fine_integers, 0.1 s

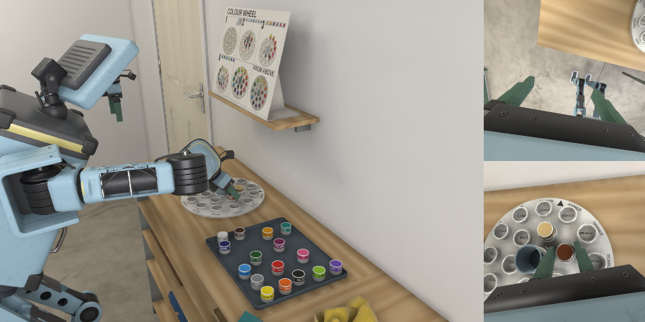R 631 -68 37, 58 11 -80, 20 -98 1, 37. L 348 346 264, 0 0 -100, 0 -100 0, 110. Base. Camera 100 -1290 717, 39 83 -39, 90 -44 -4
63139,-6780,3724,-29174,-2951,-9600,3706,34814,34642,26396,-31415,-4,-21,11000,0,0,0

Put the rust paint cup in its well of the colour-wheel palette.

63169,-6784,3687,-29181,-2962,-9581,4404,34824,34642,26385,-31415,-1,-15,11000,1,1,1
